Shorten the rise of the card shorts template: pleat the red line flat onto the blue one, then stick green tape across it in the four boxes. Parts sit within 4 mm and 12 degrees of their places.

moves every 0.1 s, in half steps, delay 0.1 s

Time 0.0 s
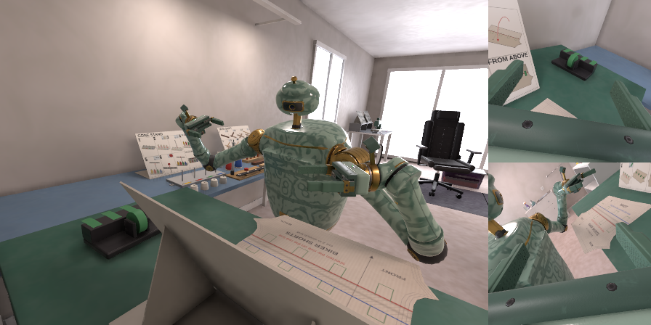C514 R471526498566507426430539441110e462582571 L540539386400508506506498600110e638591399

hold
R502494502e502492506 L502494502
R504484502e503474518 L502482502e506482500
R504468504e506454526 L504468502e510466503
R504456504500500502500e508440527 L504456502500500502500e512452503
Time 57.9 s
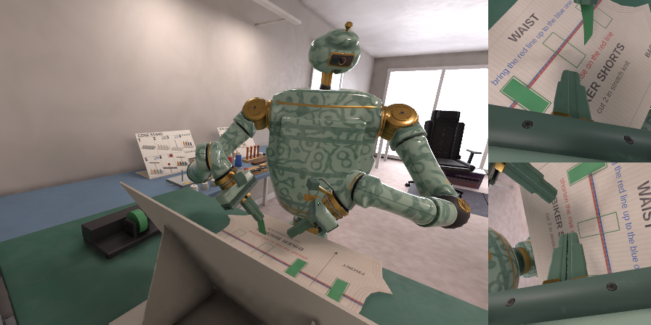C514 R520576400564577499442547433000e466562465 L539584395432571519526499597000e644562398

R518516495498500500500
hold
hold
hold
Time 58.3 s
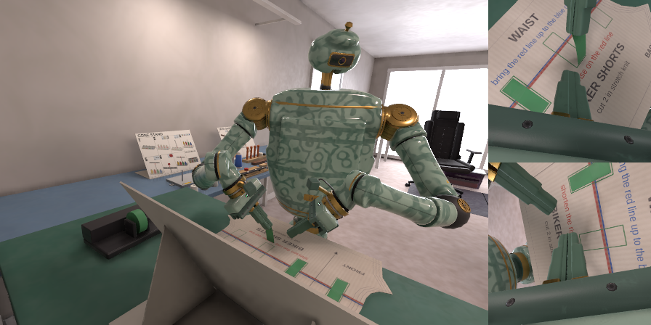C514 R524580399564577499443547433000e470565464 L539584395432571519526499597000e644562398

R498508502500502500500
R494516504
R496516504
R498512502 L498500502
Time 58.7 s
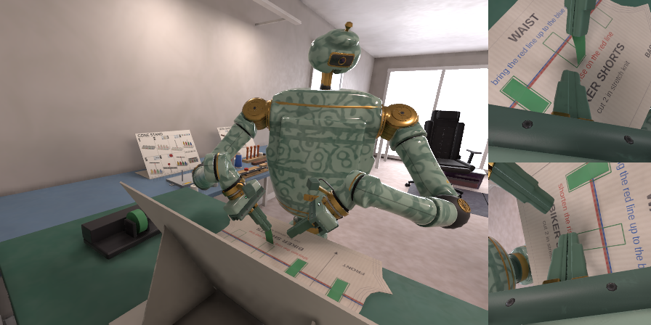C514 R524581399564577499442547433000e470566465 L539584395432571519526499597000e644562398

R498508498 L490508505
R494506494 L477516511
R489508487 L469520512
R483514481 L469520512
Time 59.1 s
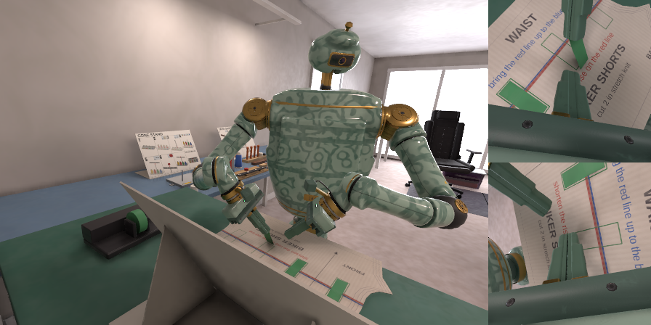C514 R523584399564577498442547433000e470566465 L537586396432571519526498597000e642563399

R483524481 L471520512500500502500
R485530483 L471520512
R489530487 L469520514
R493528491498502500500 L471520514498500500500
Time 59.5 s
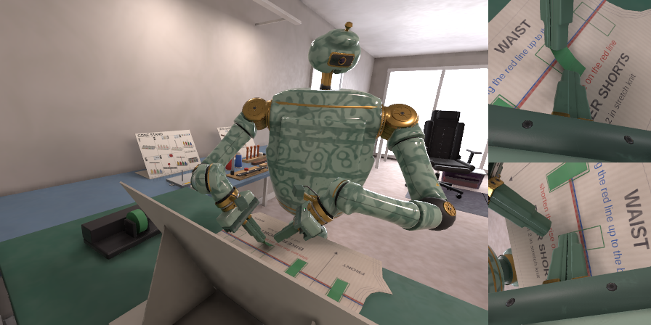C514 R520589395564577499442547433000e470565464 L530590398432571519526499597000e637565401

R496522496 L471520512
R498514498 L471520510e473512516
L480518505
L490516499
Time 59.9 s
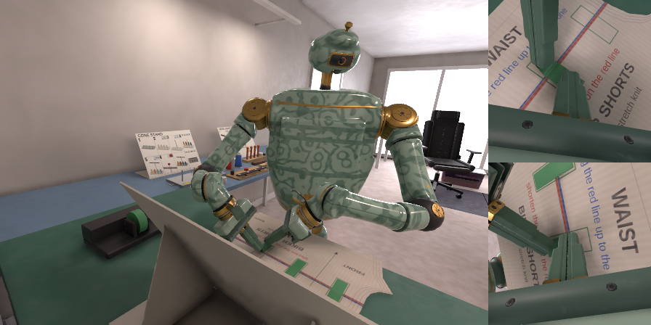C514 R518593394565576498442547433000e471566465 L525594401432571519526499597000e631567403

L498514498500500502500
R502500502502500500513 L500514498
hold
L502514500
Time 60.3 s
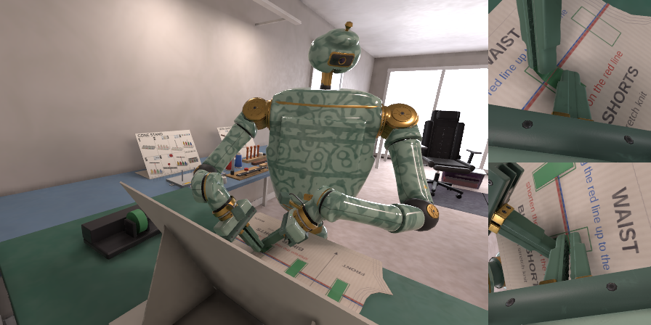C514 R518594394564576498442547433005e471566465 L523596401431570519526500596000e630568404

hold
R498498498
R495498492e504502494
R489494485
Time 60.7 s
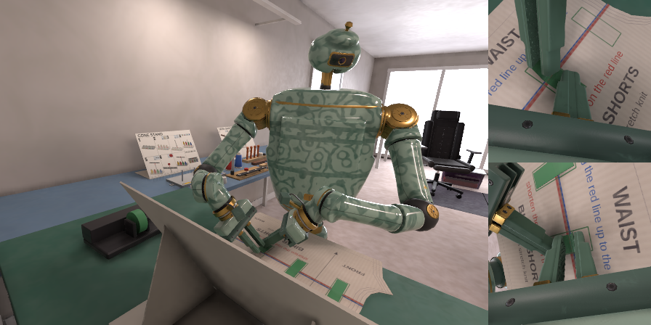C514 R518594394564577498442547434013e471566464 L522596401430569519526500596000e630568405

R485488483
R481482485
R470476502
R457470521 L502512500
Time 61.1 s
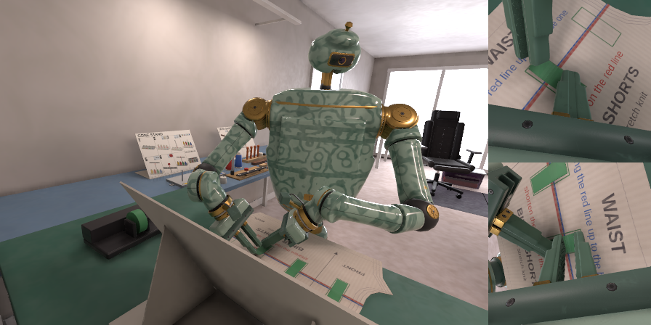C514 R516592391564577498442547434013e470564462 L522596401430569519526500596000e630569405

R441460540498504500500 L500502500
R430454552500510500506e458482559 L496492498
R426448553500518498500e462482568 L481488481
R426442551502524498508e465482570 L468490464
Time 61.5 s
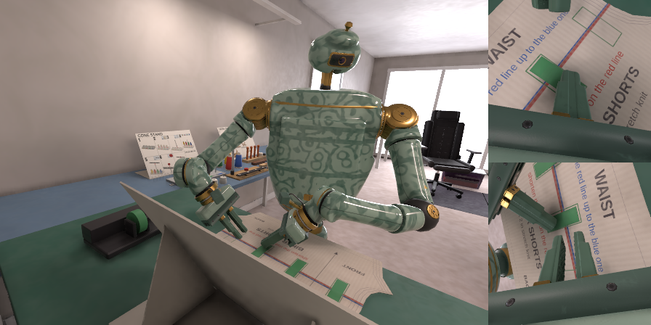C514 R504584398564577495440547435018e463561470 L522596400431570519526499597000e630568404

R427436547502530496500 L470502464
R425434543502536496506 L482512475
R425432543500538496500 L493516489
R425430543500538496506e486482561 L498516498
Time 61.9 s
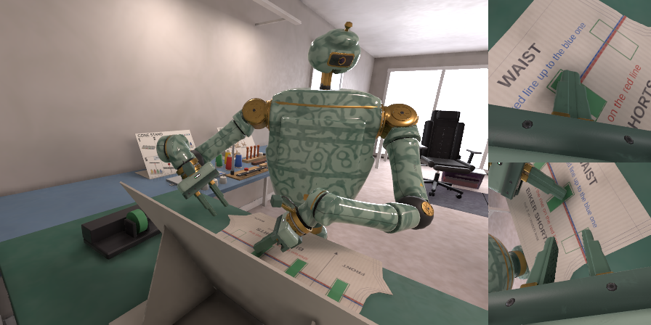C514 R488571407563575482428548450032e456557484 L517596394432570519526499596000e623565402

R425432543502538496500e490484555
R423436541502538496506e493484550 L504512502
R421446541502538496500e497488548 L505496510500500496500
R421460543502540496500 L507476522
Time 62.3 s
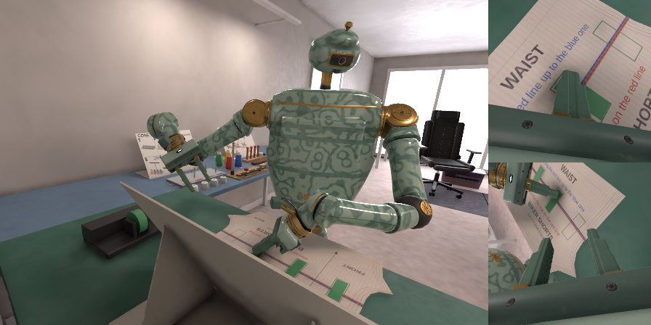C514 R473557417558574465418550471044e454553497 L516596393431569519526500596000e623566402

R421478543502540496500 L507458539
R421494545500538496500 L510454557
R421516543500538496500 L511456575
R419532543502540496500e532524538 L511462581e503512510
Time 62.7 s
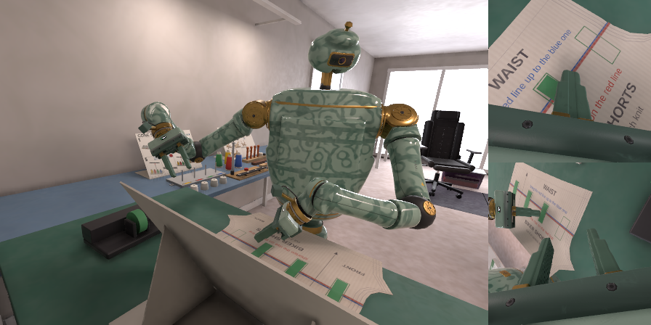C514 R456551426548572450415553495044e456552507 L518590401432571519526500597000e625565401

R419542545502540496500 L506476557
R419544545502540496500
R417546545502540498500
R419546545500540498500
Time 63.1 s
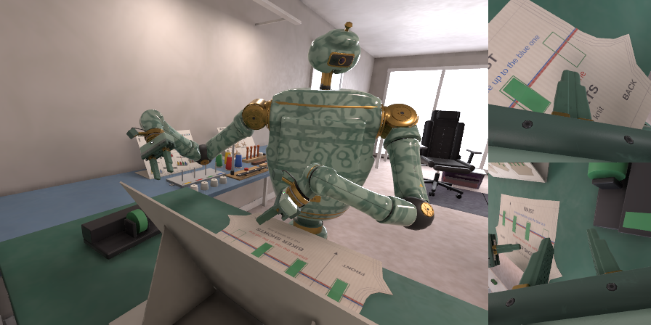C514 R442557434537571440418555515044e462557514 L519584412432571518526500597000e625567403

R423550543500538498500e529524512 L502500500
R431552540502534498500e526524504
R446558531502526498500
R462558524502520498500
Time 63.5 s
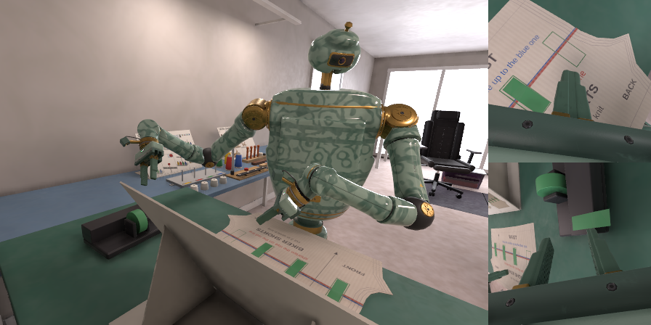C514 R426567443521571432426557536044e467561517 L519584412432571519526500596000e625567403

R479540513
R494516506
hold
hold
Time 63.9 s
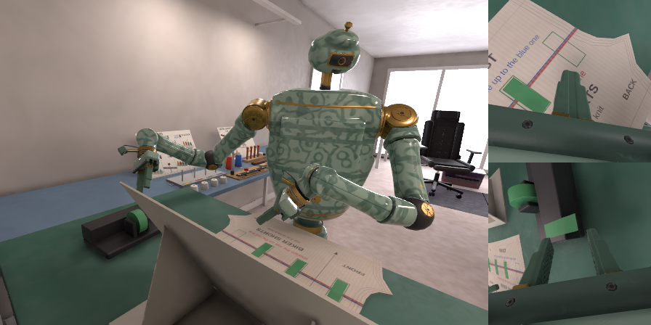C514 R419576447514571431431557545044e470564517 L519584412432571519526500596000e625567403

R497508484500502500500
R494516470500502502500
R496522464
R502522468
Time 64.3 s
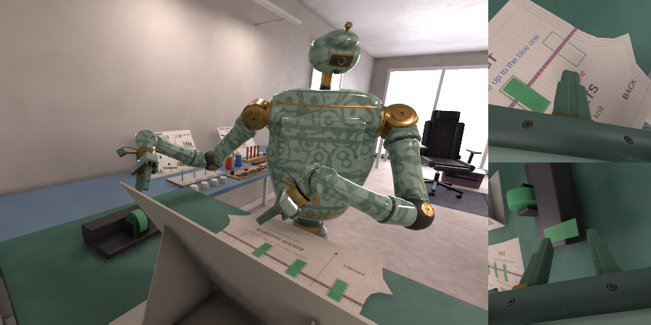C514 R419578443513571431431557546044e470564515 L519584412432571519526500596000e625567403

R510524475500502500500
R515522481
R513514489e515514489
R506504494
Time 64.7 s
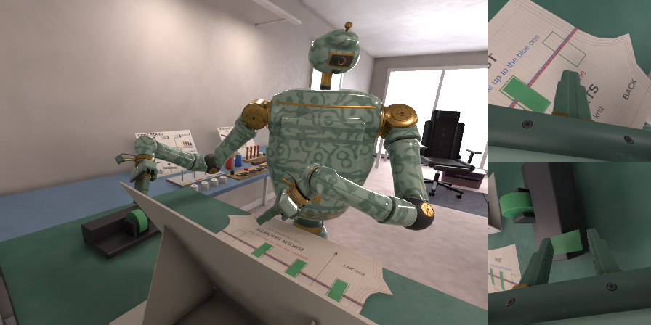C514 R420583438512572431432556546044e471567512 L519584412432571519526500596000e625567403

R502494500
R502488502
R500486502
R502486500
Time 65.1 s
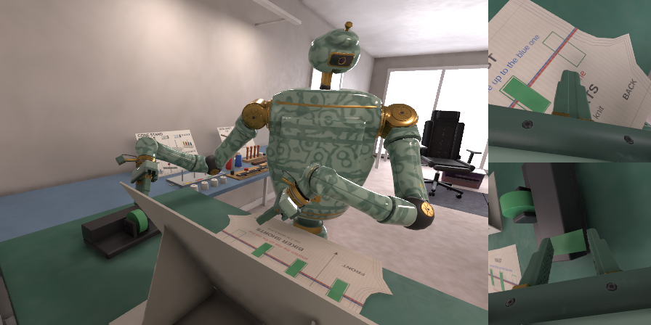C514 R421583437512572431432556546044e472568511 L519584412432571519526500596000e625567403

R502486498
R504486498
R502490500
R498494502500500500478
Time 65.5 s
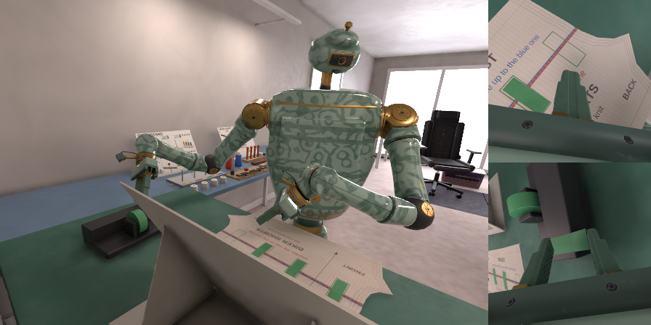C514 R421580437512572431431556546044e471567511 L519584412432571519526500596000e625567403

R494498506
R491502507
R494502506
hold
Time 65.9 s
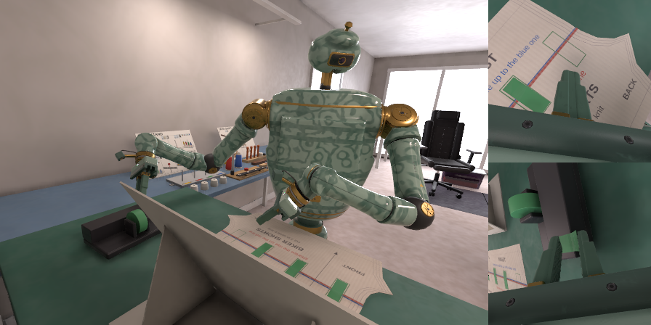C514 R420579438512572431431556546022e470566511 L519584412432571519526500596000e625567403

hold
R500500500500500502478
hold
R500500500500500500500
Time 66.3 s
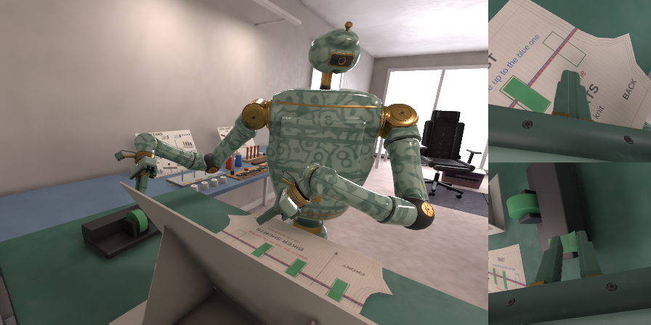C514 R420580438512572431431556546004e470566512 L519584412432571519526500596000e625567403

hold
R502496500
R506486498
R512472493
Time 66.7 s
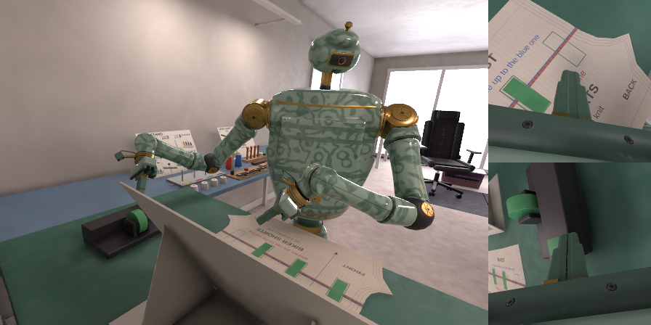C514 R420580438512572431431556546000e470566511 L519585412432571519526500596000e625567403

R519460491
R525454490e492496495
R529454490500496500500e492496495
R535456486500492500500
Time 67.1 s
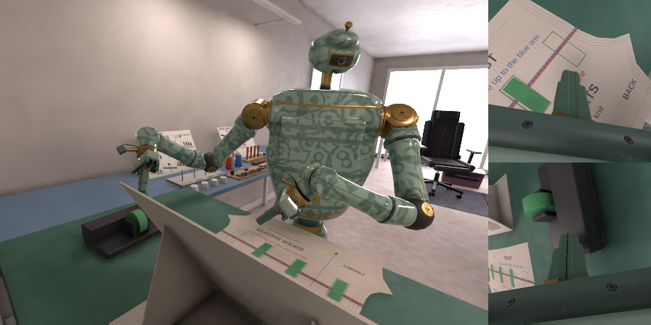C514 R422574436512572431431556547000e469565512 L519585412432571519526500596000e625567403

R543462487500484500500
R551474485500478502500
R557488486498472502500
R561498486498466502500
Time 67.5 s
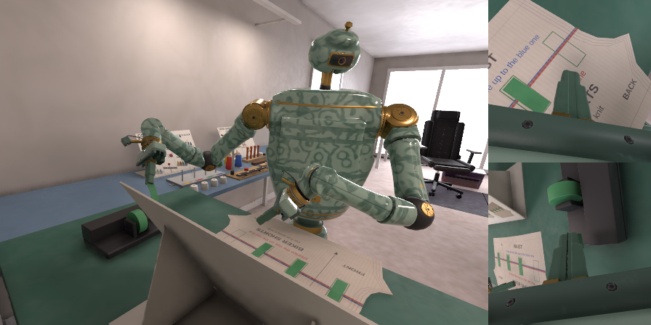C514 R432565433518572433426555540000e467563512 L519584412432571519526500596000e625567403

R563504486500464502500
R563506486500462502500e492496495
R561506486500462502500e493496491
R561504486500462502500e491494491
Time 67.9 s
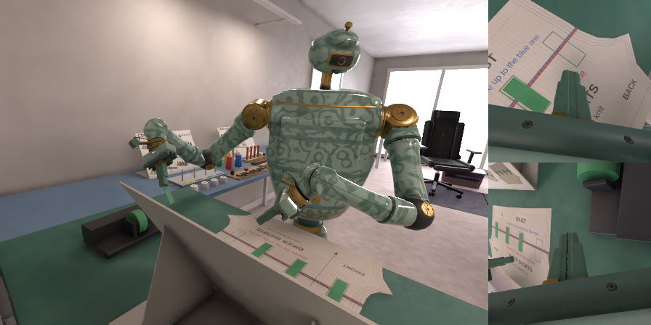C514 R443565430531572438419554523000e466562512 L519584412432571519526500596000e625567403

R561504488500462502500
R561506488500464502500
R561506488498464502500
R559504488498464502500
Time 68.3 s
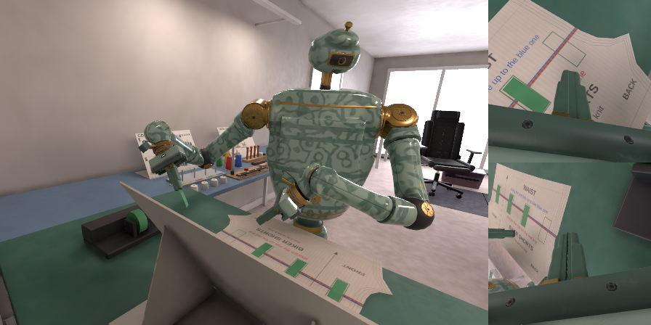C514 R455566427545573449415552500000e463560510 L519584412432571519526500596000e625567403

R559504488500462504500
R559504488500462504500e484490473
R559506488500464502500
R559506488498464502500
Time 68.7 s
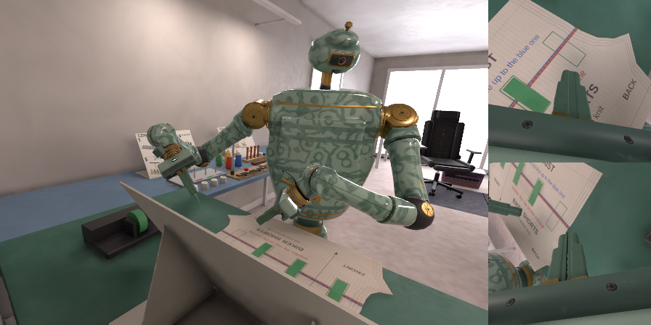C514 R468568424555574462417550477000e460558506 L519584412432571519526500596000e625566403

R559506490498464502500
R557504490500464502500
R557504490500464502500
R555506490500464502500e489496453
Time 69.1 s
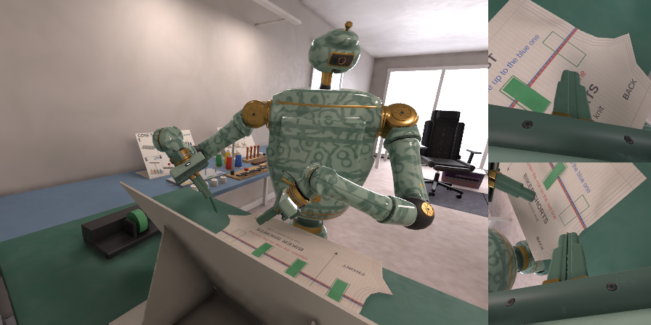C514 R482569422563575480426549453000e456555499 L519585412432571519526500596000e625566403

R553510487498468502500
R553514487498472502500
R551520487498480502500
R549526487500488500500
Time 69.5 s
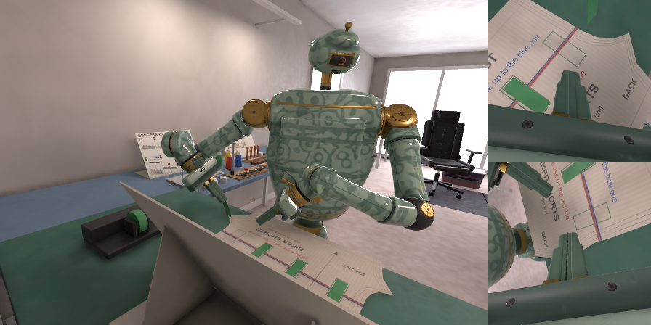C514 R493572419565576495439547436000e455555490 L519585412432571519526500596000e625567403

R547534485500494500500
R543534487
R527522492
R510508497
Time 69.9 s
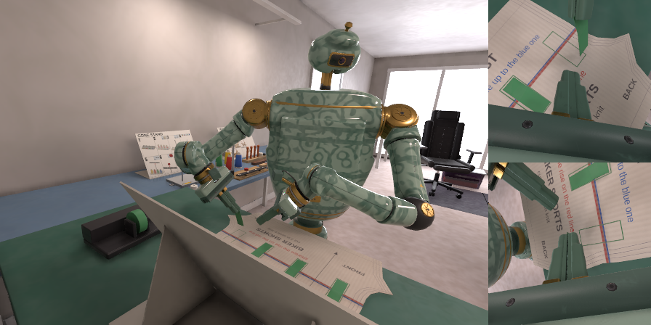C514 R502578416564576499443547433000e458559485 L519585412432571519526500596000e625567403

hold
hold
R498510504500502502500e507508509
R495520508
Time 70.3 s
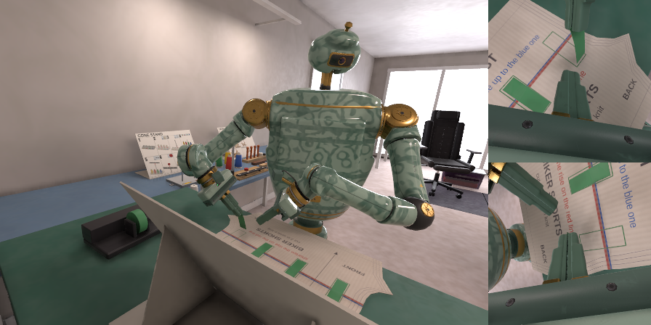C514 R504580415564576498443547433000e459560484 L519584412432571519526500596000e625567403

R495520508502502502500
R498514502 L498500502
R496508496500500500500 L488506505
R495506492 L475514510
